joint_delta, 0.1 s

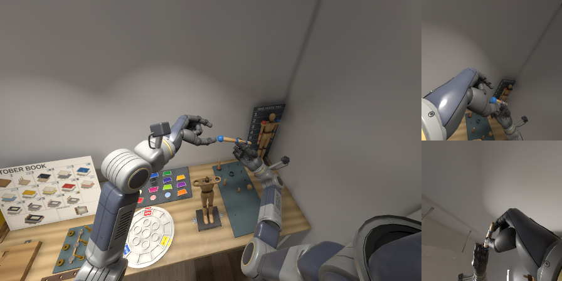R joints -13 21 54 62 113 -93 26, 511 -215 1221, -10 56 82, 98 20 -3, 2, tips 15 34 124, 16 57 126, 6 45 63, -10 43 56, -22 42 51. L joints 2 33 -31 118 26 -65 65, 465 -93 1329, 12 -90 -42, -97 -2 -23, 23, tips 15 -21 124, 15 -73 126, 6 -43 75, -10 -40 66, -22 -39 60. Torso joints 767. Base. Camera 115 -18 1634, 71 -16 -69, -21 -98 0

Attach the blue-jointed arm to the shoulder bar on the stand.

R395453531550614568526498t501514495i502487495m500500500r499500501l501499501 L497556506459571500468501t500500500i500500500m500500500r500500500l500500500 B500500500
